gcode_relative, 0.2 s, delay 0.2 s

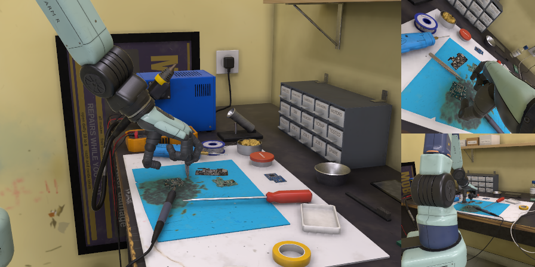R 227 375 40, 1 1 -100, 73 69 2, 31, tips 15 15 108, 16 79 108, 6 43 74, -10 40 66, -21 39 60. Camera 708 -296 357, -50 82 -28, 85 52 -1

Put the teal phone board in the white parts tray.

G91 G1 X0.8 Y0.1 Z-15.1 A-0.1 B0.2 C0.2 S30.9
